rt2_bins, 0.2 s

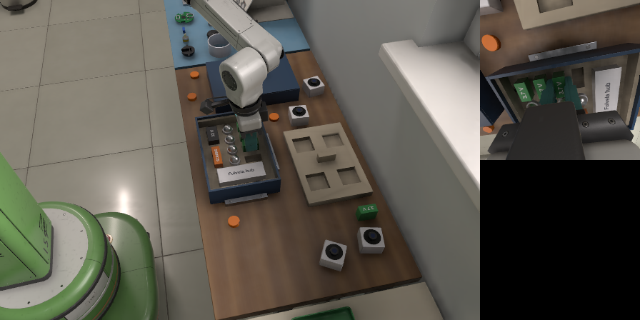R 572 -15 45, 7 0 -100, -5 -100 0, 19. Base. Camera 404 -672 832, 13 61 -78, 97 -24 -2

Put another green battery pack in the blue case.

0 128 128 125 128 128 128 255 128 128 128
